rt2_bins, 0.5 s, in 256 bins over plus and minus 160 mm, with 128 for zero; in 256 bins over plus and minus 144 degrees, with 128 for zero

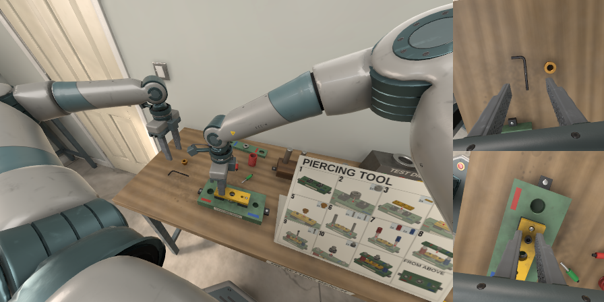R 404 229 933, 0 -1 -100, 92 38 0, 23. L 422 482 990, 0 0 -100, 98 21 0, 60. Base. Head 31 41. Camera 127 47 1419, 64 38 -66, 51 -86 0

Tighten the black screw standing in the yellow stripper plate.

0 128 127 128 128 128 163 210 128 128 128 128 128 128 136 128 128 128 128 128
